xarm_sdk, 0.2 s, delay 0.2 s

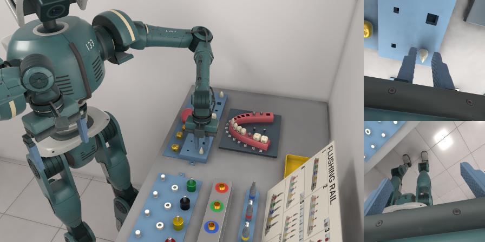R 358 -212 370, 0 0 -100, 0 -100 0, 110. L 379 279 54, 0 0 -100, 90 44 0, 25. Base. Camera 982 -467 923, -54 58 -62, 74 67 -3
right.set_servo_cartesian([358.0, -212.5, 370.5, -180.0, 0.0, 0.0])
right.set_gripper_position(850)
left.set_servo_cartesian([379.2, 279.3, 54.0, 179.8, 0.1, 116.1])
left.set_gripper_position(195)
base.move(0.0, 0.0, 0.0)

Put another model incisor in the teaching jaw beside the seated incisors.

right.set_servo_cartesian([358.2, -212.6, 370.4, -180.0, 0.0, 0.0])
left.set_servo_cartesian([379.2, 278.7, 40.0, 179.8, 0.1, 116.0])
